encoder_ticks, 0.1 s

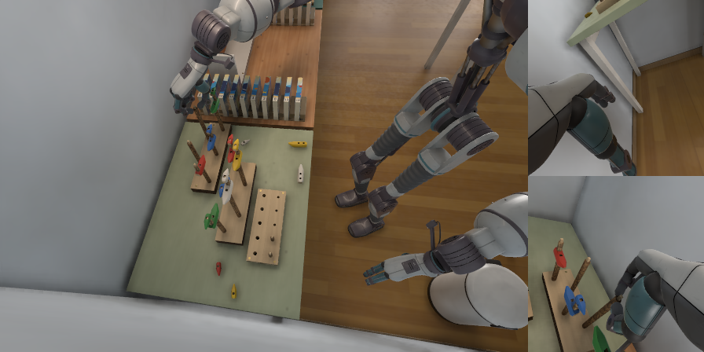R joints 53 50 -41 108 44 -65 27, 727 -249 970, 8 2 -100, 96 27 8, 7, tips 24 37 132, 27 73 135, 9 56 79. L joints -32 13 18 121 30 -41 -13, 249 382 652, 0 0 -100, -100 0 0, 119, tips 21 14 152, 30 -130 154, 6 -130 154. Torso joints 530. Base. Camera 622 402 1627, -6 -46 -89, -96 28 -8
2650,2621,1583,3279,2543,1310,2358,7,24,37,132,27,73,135,9,56,79,1683,2191,2253,3426,2390,1580,1902,119,21,14,152,30,-130,154,6,-130,154,530,0,0,2048

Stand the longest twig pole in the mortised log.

2657,2635,1588,3308,2568,1293,2348,21,24,27,133,25,87,135,9,54,88,1682,2191,2253,3426,2390,1581,1902,119,21,13,152,30,-130,154,6,-130,154,531,0,0,2048
